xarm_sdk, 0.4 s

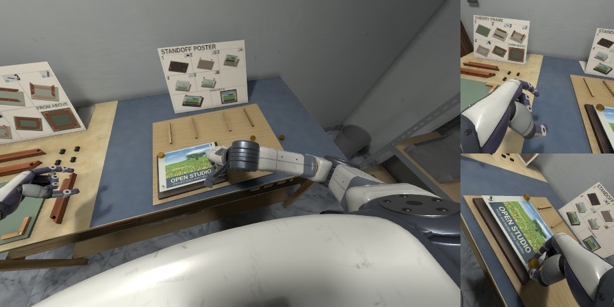R 395 -46 68, 0 -1 -100, 88 47 0, 12, tips 15 28 124, 16 64 126, 7 45 69, -10 42 62, -21 41 56. L 428 401 150, 28 -58 -77, -90 -44 0, 38, tips 11 -9 124, 21 -88 125, 5 -36 72, -9 -34 63, -20 -35 59. Base. Head -15 56. Camera 119 -18 584, 54 -14 -83, -26 -97 0
right.set_servo_cartesian([394.7, -45.6, 67.9, -179.8, 0.4, 117.9])
right.set_gripper_position(105)
right.move_thumb(15.2, 27.5, 124.3)
right.move_index(15.5, 63.6, 125.7)
right.move_middle(6.8, 45.1, 69.1)
right.move_ring(-9.9, 42.2, 62.2)
right.move_little(-21.3, 40.8, 56.0)
left.set_servo_cartesian([427.8, 401.0, 149.9, -179.9, -40.0, -63.9])
left.set_gripper_position(333)
left.move_thumb(11.2, -9.3, 124.0)
left.move_index(21.3, -88.0, 125.0)
left.move_middle(5.3, -35.8, 72.0)
left.move_ring(-9.0, -34.4, 63.0)
left.move_little(-20.3, -35.1, 58.7)
base.move(0.0, 0.0, 0.0)
head.move(-15.0, 56.1)

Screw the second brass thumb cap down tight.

right.set_servo_cartesian([394.3, -45.3, 68.3, -179.8, 0.4, 117.9])
right.set_gripper_position(138)
right.move_thumb(5.1, 26.4, 124.3)
right.move_index(25.3, 65.3, 125.6)
right.move_middle(6.8, 45.0, 68.7)
right.move_ring(-9.9, 42.1, 61.8)
right.move_little(-20.9, 40.8, 56.0)
left.set_servo_cartesian([427.7, 401.0, 150.0, -179.9, -40.0, -63.9])
left.set_gripper_position(329)
left.move_thumb(11.4, -9.3, 123.5)
left.move_index(21.7, -87.5, 125.4)
left.move_middle(5.4, -35.6, 72.4)
left.move_ring(-9.1, -33.9, 63.8)
left.move_little(-19.7, -35.2, 58.6)
base.move(0.0, 0.2, 0.0)
